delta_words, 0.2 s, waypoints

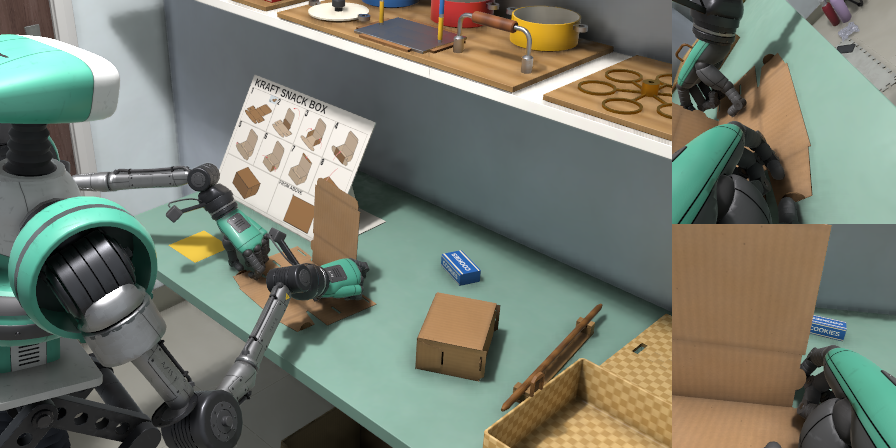R 7 973 1473, 3 81 58, 90 -27 34, 35, tips 17 13 109, 15 82 112, 6 44 75, -10 40 67, -22 39 60. L -184 984 1536, 9 99 9, -74 0 67, 9, tips 17 -29 107, 18 -64 109, 6 -43 74, -10 -40 66, -21 -39 60. Base. Camera 984, 0 49 87, 100 0 0

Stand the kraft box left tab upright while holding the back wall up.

R down 20 tipnear 1 tipright 1 open 8t491491500i501499500m501500500r501500500l501500499 L right 7 down 6 near 5 tipnear 8 tipright 8 close 1t501499499i500501499m500500500r500500499l500500500 B500500500
